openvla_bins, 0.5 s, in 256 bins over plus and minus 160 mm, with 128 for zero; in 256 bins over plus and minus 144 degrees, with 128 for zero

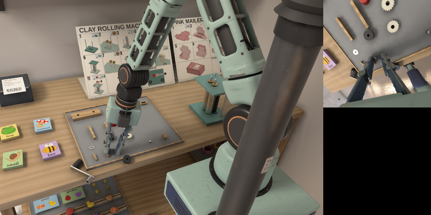R -160 133 949, -29 80 52, 94 14 31, 25. Base. Camera 698, 9 -82 -57

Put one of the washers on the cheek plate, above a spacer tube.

128 128 128 128 128 128 37 128 128 128
